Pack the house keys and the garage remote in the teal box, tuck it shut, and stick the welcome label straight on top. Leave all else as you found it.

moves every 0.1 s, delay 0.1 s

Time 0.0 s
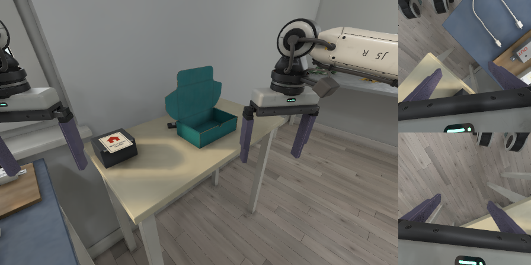C530 R544572342500600500401500487128e600517293 L417569328500600500401500487128e384513261 E492530

hold
R500498500 L500498500
R500493500e500493500 L500493500e500493500
R500485500e500485500 L500486500e500485500
R500479500e500480500 L500479500e500480500
R500475500e499478500 L500475500e501478500
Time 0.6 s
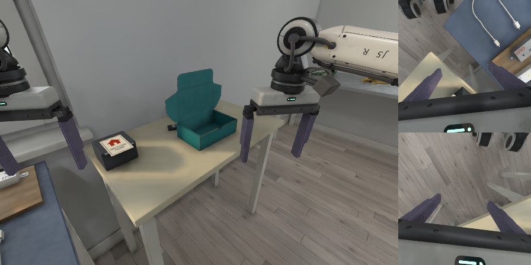C530 R544572342500600500401500487128e599518293 L417569328500600500401500487128e384514261 E492530

R500476500e499478500 L500476500e501478500
R500479500e500480500 L500479500e500480500
R500481500e500480500 L500480500e500480500
R500481500e500480500 L500481500e500480500
R500481500e500480500 L500481500e500480500
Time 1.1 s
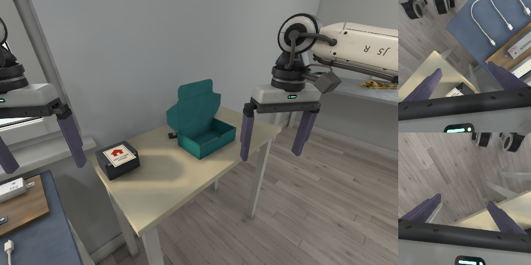C530 R544571342500600500401500487128e599518293 L417567328500600500401500487128e385513261 E492530

R500480500e500480500 L500480500e500480500
R500480500e500480500 L500480500e500480500
R500480500e500481500 L500481500e500481500
R500481500e500481500 L500481500e500482500
R500483500e500482500 L500483500e499482500
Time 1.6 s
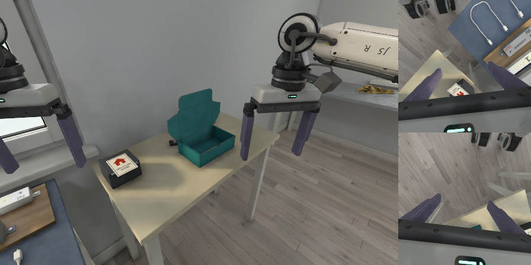C530 R544570342500600500401500487128e599517293 L417567328500600500401500487128e385513261 E492530

R500488500e501483501 L500488500e498483500
R500495500 L500495500
hold
hold
hold
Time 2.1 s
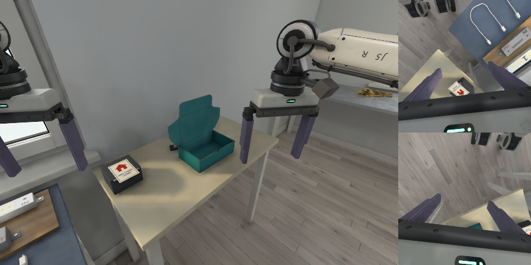C530 R544573342500600500401500487128e600517293 L417569328500600500401500487128e384513261 E492530

hold
hold
L501500500
L504501501500500498500
L509503502501500496500
L514504502501500494500e499500498
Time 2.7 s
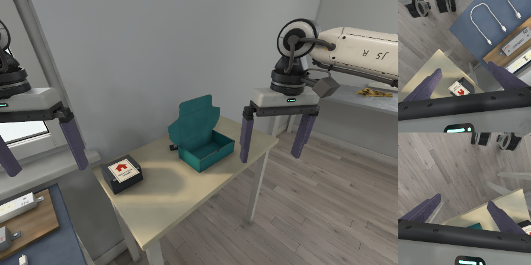C530 R544572342500600500401500487128e600517293 L418569328501600500401501487128e384513261 E492530

L519505503502500492500e499499498
L523505504502500489500e498501498
L528505504502499487500e497503498
L533504505503498485500e496503497
L537503505503497483500e496503497
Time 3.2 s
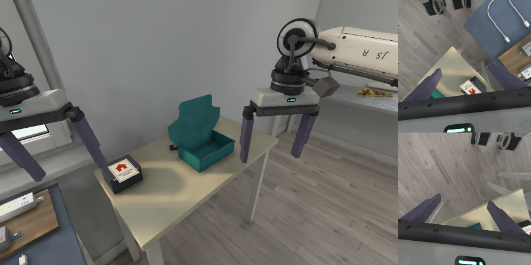C530 R544572342500600500401500487128e600517293 L429572330518598503403519486128e383514261 E492530

L539500506503496481500e495504496
L541496507502495479500e495504496
L542492508502493477500e495504496
L541489510502490476500e494505495
L538484513501487475500e494506495
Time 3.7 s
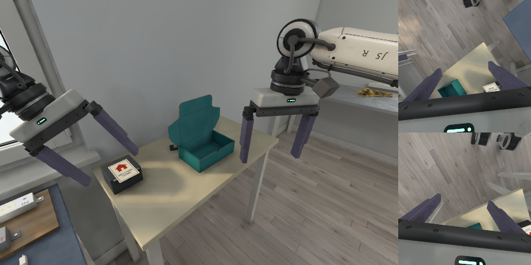C530 R544572342500600500401500487128e600517293 L451571333552585511418553480128e381516259 E492530

L534480517500485474500e494506495
L528478521499482473500e494506495
L519478525497479473500e494507495
L510479529495477473500e494506494
L500482531492474473500e493507493
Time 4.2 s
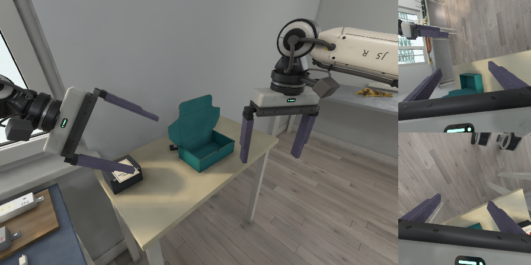C530 R544572342500600500401500487128e600517293 L468561344580552532462583459128e378519257 E492530

L491485530488470472500e492509492
L487489523481469469500e491509490
L487492512475471466500e490510488
L490496500469474464500
L493500492466476462500
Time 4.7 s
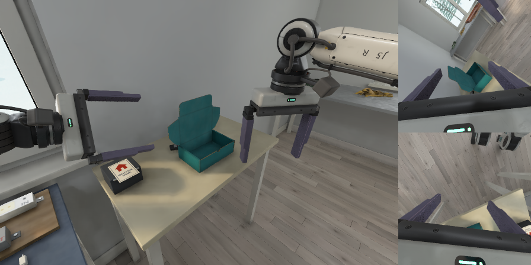C530 R544572342500600500401500487128e600517293 L464553357573523564538565434128e374523252 E492530

L491503492464476461500
L481508497463473463500e493508489
L468511505464469467500e495506492
L459515510467466471500
L454515510470466476500
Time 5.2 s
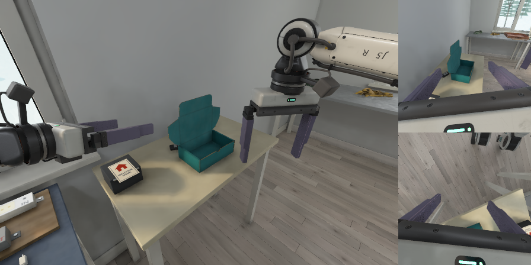C530 R544572342500600500401500487128e600517293 L455556355551529581586474456128e370527246 E492530

L454516504472467479500e501497501
L458517494473467481500e501498502
L464520484473468482500e502499504
L470518477474470483500e502498503
L476517470475473485500e501497501
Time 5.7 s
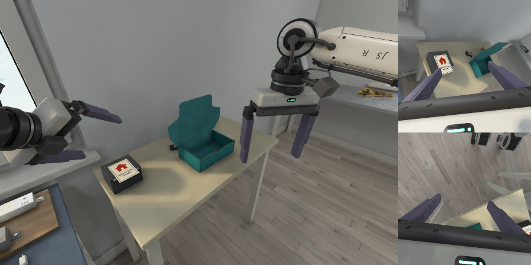C530 R544572342500600500401500487128e600517293 L432566354516561578569437535128e370527246 E492530

L481515464476475488500e501497501
L486512461477476490500e502497503
L490508459478479491500e502498503
L493505459479481493500e501498502
L494502459480483495500e502498503
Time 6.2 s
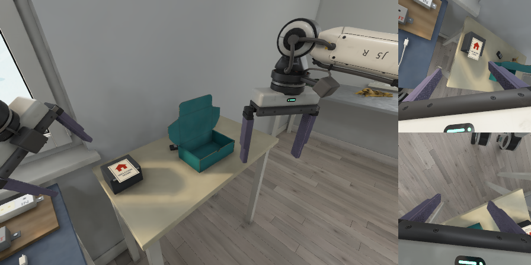C530 R544572342500600500401500487128e600517293 L422573334503588548525453585128e370526246 E492530

L496499461482486496500e502498503
L497497464483488497500e501498502
L497496466485489499500e501499502
L498495470487491500500
L498495475489493500500
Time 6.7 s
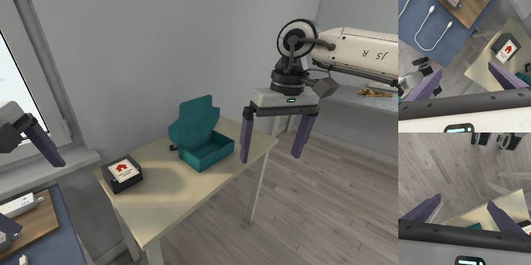C530 R544572342500600500401500487128e600517293 L420572313501599517497483598128e371525247 E492530

L498494479491495500500
L498495483493496500500
L499497488495497500500
L500498493496498500500
L500499497
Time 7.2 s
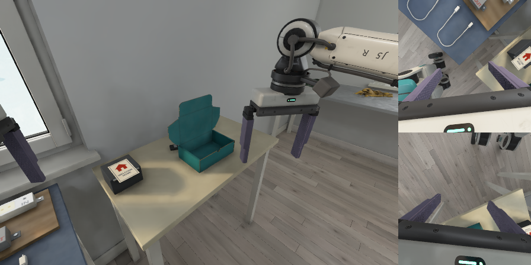C530 R544572342500600500401500487128e600517293 L419569302500600502488498599128e371524247 E492530

hold
hold
B500500499
B500500492
B500500480
R501500500 B500500466
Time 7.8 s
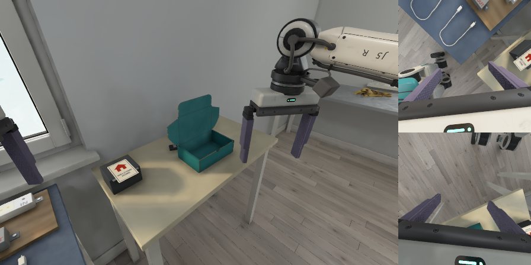C530 R544572342500600500401500487128e600517293 L419569301500600500487500599128e372524247 E492530

L501500501 B500500454
R502500500 B500500443
B500500435
B500500430
L501500500 B500500428
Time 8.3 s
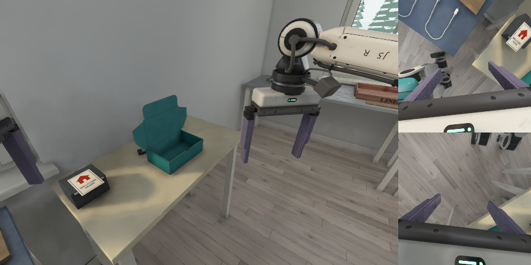C530 R545572342500600500401500487128e600517293 L419569302500600500487500599128e372524248 E492530

B500500427
B500500429
B500500434
B500500442
B500500452
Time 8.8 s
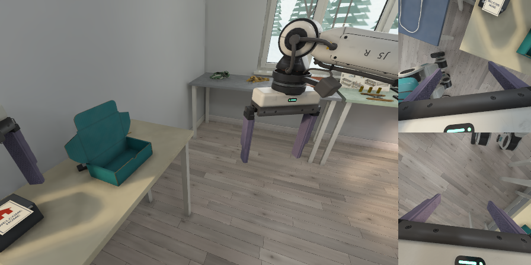C530 R545572342500600500401500487128e600517293 L419569302500600500487500599128e372524248 E492530

B500500463
R499500500 L499500500 B500500475
B500500489
R498500500 L498500499 B504500496
B511500495
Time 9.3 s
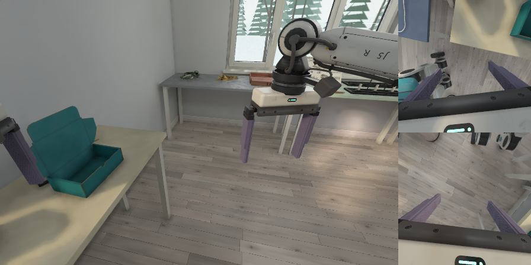C530 R545572342500600500401500487128e600517293 L419569302500600500487500599128e371524248 E492530

B520500490
B530500485
B539499480
R501501501 B546499476
R501501501 L501500501 B552499473
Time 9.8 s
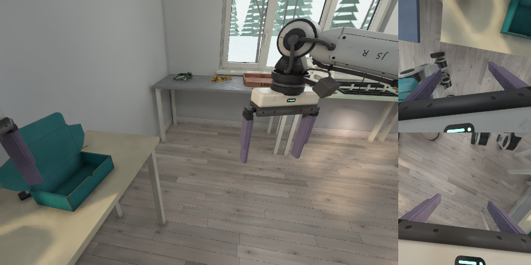C530 R544572342500600500401500487128e600517293 L419569301500600500487500599128e371524248 E492530

L501500501 B557498470
B562498468
B565498466
B567498465
B568498464
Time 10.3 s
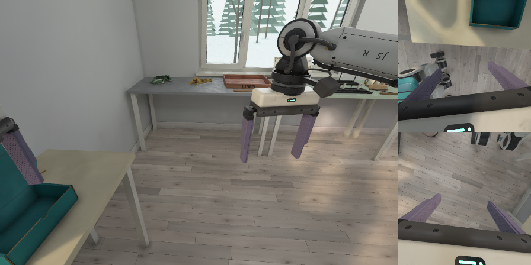C530 R545572342500600500401500487128e600517293 L419569302500600500487500599128e372524248 E492530

R501500500 B568498465
B566497466
B562498467
B557498469
B552499473
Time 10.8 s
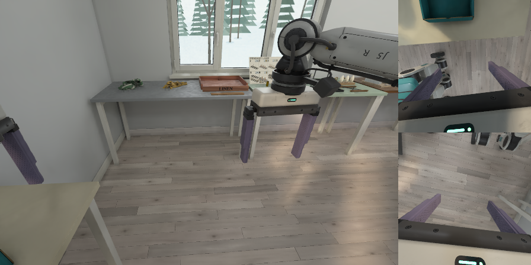C530 R545572342500600500401500487128e600517292 L419569301500600500487500599128e372524247 E492530

B546499476
B539499480
B531499484
R499499499 L500499498 B522500489
B512500493
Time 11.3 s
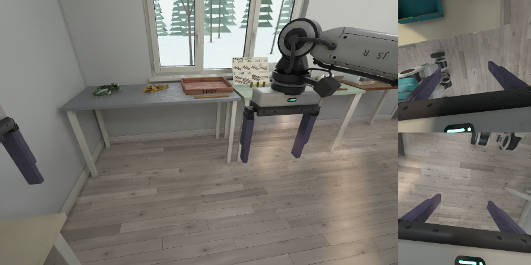C530 R545572342500600500401500487128e600517292 L419569301500600499487501599128e372524247 E492530

B504500498
B501500504
B502500512
B505500519
B507500525
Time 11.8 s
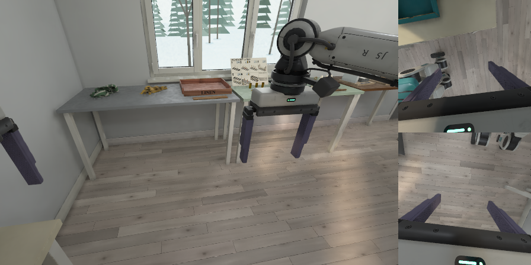C530 R544572342500600500401500487128e599517293 L419569301500600500487500599128e371524248 E492530

B509501531
R499500500 L499500500 B510501538
B512500544
B513500550
B514501555
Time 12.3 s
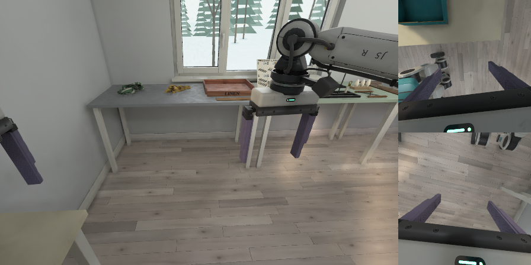C530 R544572342500600500401500487128e599517293 L418569301500600500487500599128e371524247 E492530

L500500499 B515501560
R499500500 B517501565
B518501569
B519501572
R499500500 L499501500 B519501576
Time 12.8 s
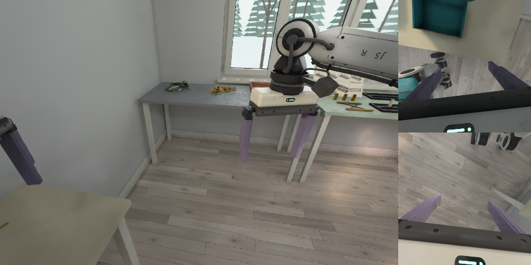C530 R544572342500600500401500487128e599517293 L418569301500600500487500599128e371524247 E492530

B520502579
B520502580
B521502581
B521501582
B521501583
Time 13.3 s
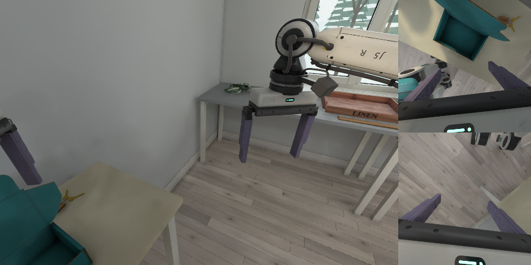C530 R544572343500600500401500487128e599517293 L418569301500600500487500599128e371524247 E492530

B521502583
B521502581
B520502580
B520501578
L500499499 B519501575
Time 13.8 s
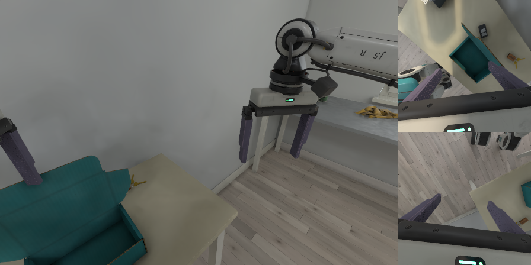C530 R544572342500600500401500487128e599517293 L418569301500600500487500599128e371524247 E492530

B518501572
B517501568
L500500500 B517501564
B516501559
B514501554
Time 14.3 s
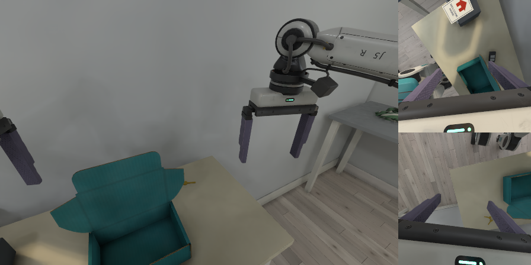C530 R544572343500600500401500487128e599517293 L418569301500600500487500599128e371524247 E492530

B512501549
B511500544
R501500500 B509500537
L501500501 B508500530
B506500524
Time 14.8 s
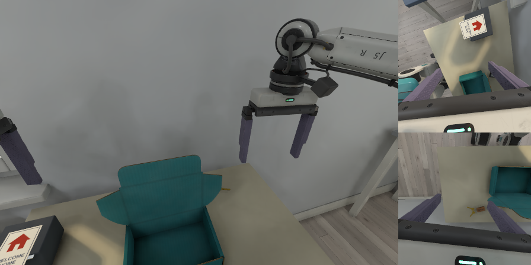C530 R544572342500600500401500487128e599517293 L418569301500600500487500599128e371524247 E492530

B504500517
R501500499 L501500500 B503500510
hold
hold
hold
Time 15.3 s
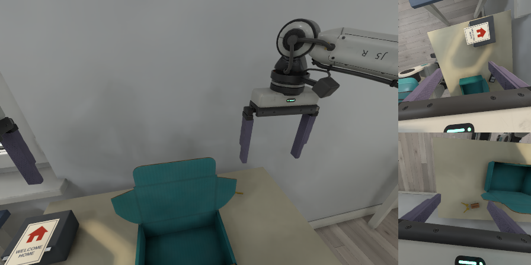C530 R544572342500600500401500487128e600517293 L419569301500600500487500599128e371524247 E492530

hold
hold
E501503
E505521
E511551
E518581
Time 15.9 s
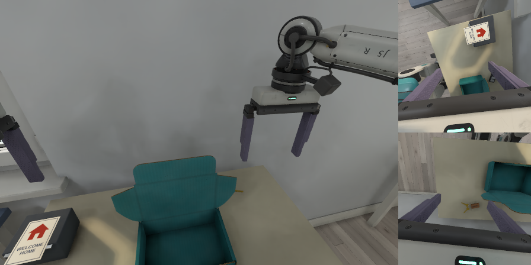C532 R545572342500600500401500488128e600517292 L419569302500600500487500599128e372523248 E492531

E521598
E520593
E515568
hold
hold
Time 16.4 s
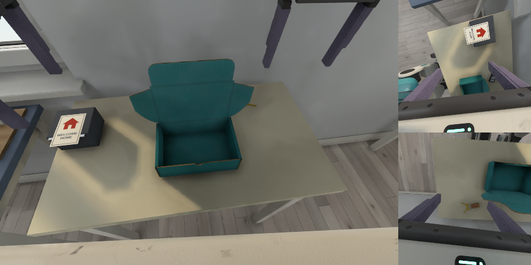C557 R556563342500600500400500497128e606508287 L427560314500600500497500600128e374515265 E498557

hold
hold
hold
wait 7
R497508504500504500460 L505507505500501499460
R493517509500508500460 L511514510500502497460
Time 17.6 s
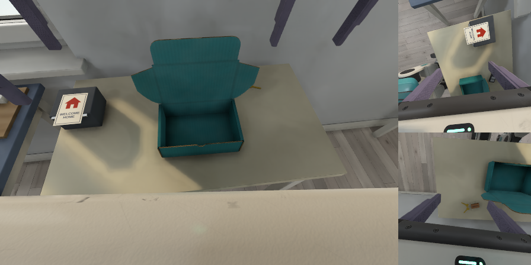C560 R557562342500600500400500498128e606507287 L428559316500600500498500600128e374514268 E499560

R489527516500512500460 L517522517499502495460
R487532519500516500500 L520528521499503494460
R486534520500518500500 L522531524500504494460
R485532521501518500460 L522532526500504493472
R485530521501518500464 L521533528500504492500
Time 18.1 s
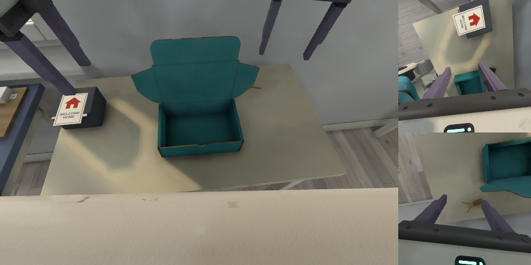C560 R551577350500600499403500524088e600513293 L437572325508600498504502600064e378518275 E499560

R486529520501518500500 L520534529500504492500e512514517
R486527520501518500500 L518533530500504493500e514512517
R487525519501519500500 L517533531500504493500
R487525518501519501500 L517533531500504493500
R488525517500518501500 L518532531500504492500
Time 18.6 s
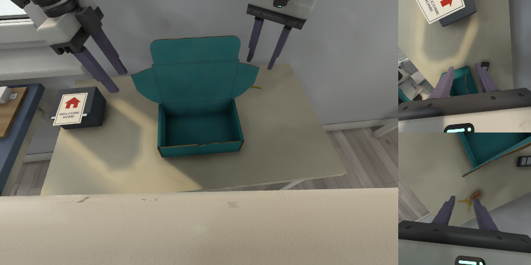C560 R543592361501600500417501556052e588520301 L448590341522597495512502599057e386526285 E499560

R489525516500518500500 L521530530500504492500
R489525515501518500500 L524528528500504493500
R491525513501518500500 L530526523500504493500
R493526510501518500500 L535525516500504493500
R494526508501518500500 L537523509501503493500e525514512
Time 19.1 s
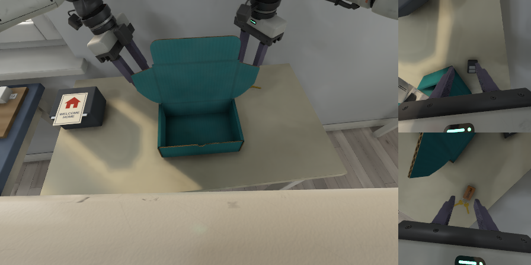C560 R538606370500600499442500581052e576528306 L461607356535593491520502598057e402538296 E499560

R496525506500516500500 L535521504501503494500
R498522503500510500500 L526518501
R499520502501505500500 L516516499500500498500
R499512501 L507508499
R500503500500500500500 L502502500
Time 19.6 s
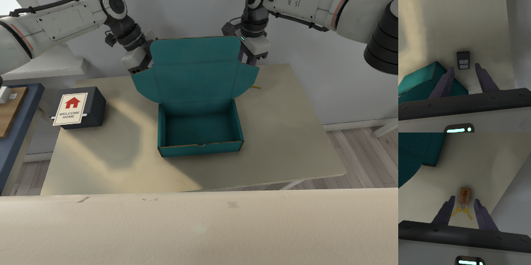C560 R536620373500600500463500593052e569536307 L476618358542590489525500597057e412545300 E499560

hold
L500500500
R500501500 L499501500500501500500
R500506500 L498507500500503500500
R500512500 L498513500500506500500
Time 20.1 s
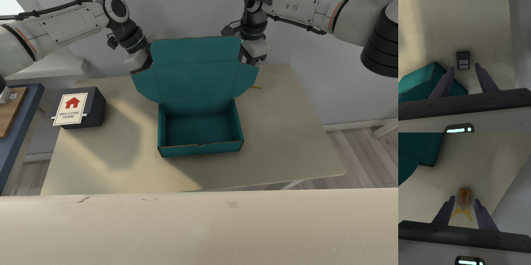C560 R536620373500600500463500593052e569537307 L477619358543590489525500597057e413546300 E499560

R500514500 L498515500500507500500
R499512500 L498513500500507500500
R499507500 L499508500
hold
hold
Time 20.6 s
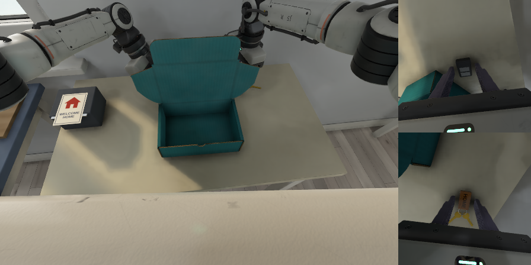C560 R535626372500600500463500593052e567540307 L476625358542590484535500594057e418549301 E499560

hold
R500500500500499500471 L500500500500500500473
hold
R500500500500500500500
hold
hold
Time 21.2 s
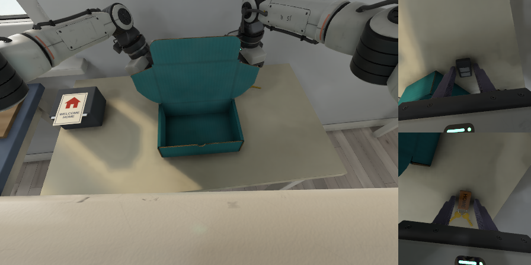C560 R535626373500600500463500593040e567540307 L476625358541590484535500594038e418549301 E499560

hold
R501495500 L500495500
R501486499e505487500 L500486500
R504474496500501500490 L499475500500498500500
R508464490500503500500 L498466499500495500500
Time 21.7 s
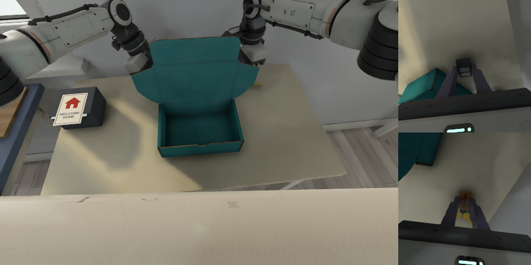C560 R536623372500600500463500593030e568538307 L476621358541590484535500594038e417548301 E499560

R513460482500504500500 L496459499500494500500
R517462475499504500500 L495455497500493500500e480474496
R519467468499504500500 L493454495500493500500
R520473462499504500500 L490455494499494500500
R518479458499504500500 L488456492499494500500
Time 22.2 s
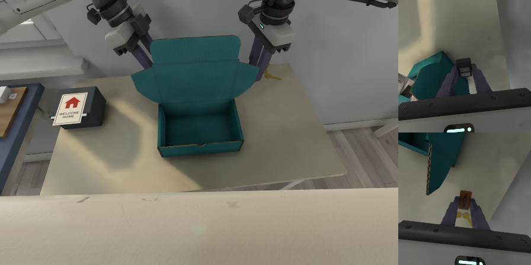C560 R544602359500600501470499595030e587523302 L473598357543590491523500597038e407536299 E499560

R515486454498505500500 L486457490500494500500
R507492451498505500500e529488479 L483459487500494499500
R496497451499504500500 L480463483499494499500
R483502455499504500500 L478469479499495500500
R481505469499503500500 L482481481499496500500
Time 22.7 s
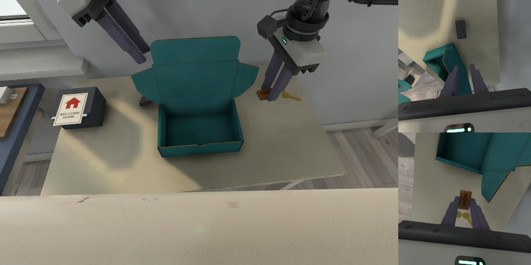C560 R547597334500600501478499597030e606516290 L463576349544590496511500599030e394527292 E499560

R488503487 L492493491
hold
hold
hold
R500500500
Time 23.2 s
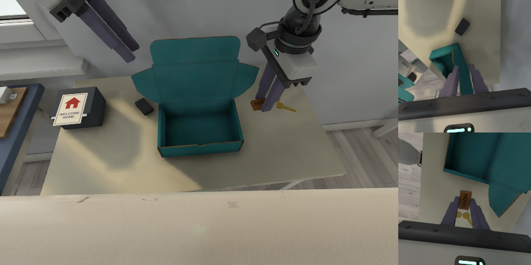C560 R543598328500600500479500598030e605516290 L460572346544590496508500600030e389525287 E499560

R498500498 L498501501500501500527
R494501494500501500500 L494504503501504501500
R489502491 L488509505501507503500
R486503490500501500500 L483515509502511504500
R482504489500502500500 L482522510503514505500
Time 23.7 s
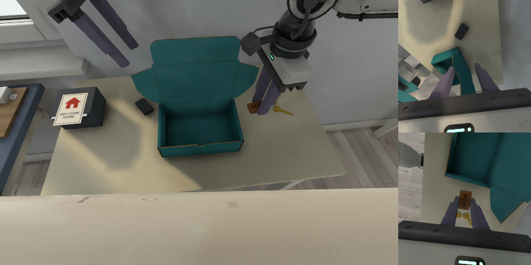C560 R539599326500600500481500598030e604515291 L456575348541591494516499599057e390526288 E499560

R477504489500503500500 L486528508503516505500
R473505490500503500500 L490531506503516505500
R471506492500502501500 L495534504503516506500
R470506494500502501500 L498534501503516506500e510508507
R469505495500503500500 L500534499503516506500e509506506
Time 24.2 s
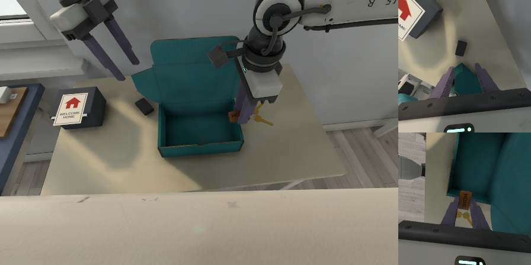C560 R525602320500600500485500599030e596516297 L451592351529595488546498589057e395531293 E499560

R469505497500503500500 L500534499503515505500
R470505500500503501500 L501534498503515505500
R472505501500502501500e473501509 L502533497503516506500
R476504500500502500500 L502531496503515505500
R481503500 L502528497503512504500
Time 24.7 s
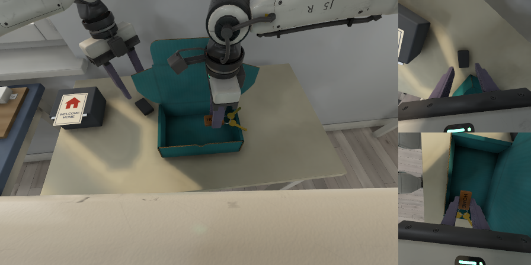C560 R509605319500600500490500599030e581517303 L451610350515598486570499571057e400537296 E499560

R484502500500501501500 L502524498502507502500
R488501501500501501500 L502517498
R494501500 L500508499
hold
L500500500
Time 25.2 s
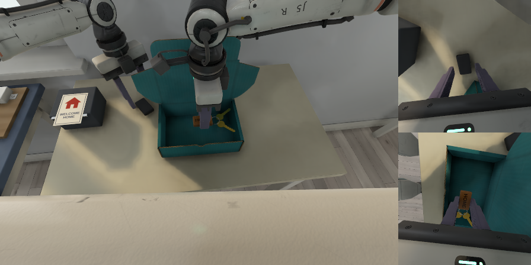C560 R503605320500600500492500600030e574517305 L452620349512598487577500564057e402541296 E499560

hold
R501503500 L500501500
R501510501 L500503500
R500518501 L501506501
R500527501 L501508501
